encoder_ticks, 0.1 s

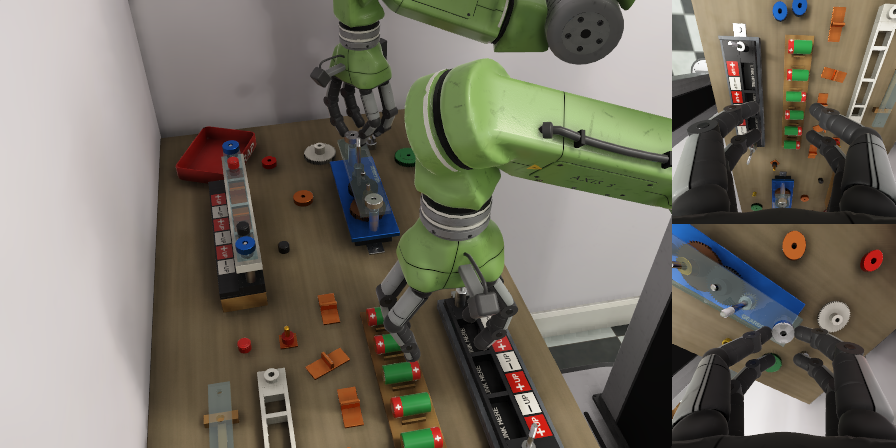R joints 18 -5 12 100 128 137 166, 410 -306 90, 0 0 -100, 56 -83 0, 23, tips 19 -20 146, 18 19 146, -18 19 147, -18 -19 147. L joints -5 -26 57 79 126 141 -49, 421 166 150, -1 0 -100, 100 1 -1, 56, tips 18 36 147, 18 -36 147, -18 -36 147, -18 36 147. Torso joints 829. Base. Camera 587 585 683, -11 -74 -66, -98 17 -3
2257,1996,2185,3186,3506,3610,3933,23,19,-20,146,18,19,146,-18,19,147,-18,-19,147,1988,1749,2694,2941,3479,3647,1494,56,18,36,147,18,-36,147,-18,-36,147,-18,36,147,829,0,0,2048

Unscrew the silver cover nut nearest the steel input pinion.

2257,1998,2187,3182,3505,3612,3915,7,19,-17,146,18,15,146,-18,15,146,-18,-15,146,1988,1749,2694,2941,3479,3647,1494,56,18,36,147,18,-36,147,-18,-36,147,-18,36,147,829,0,0,2048
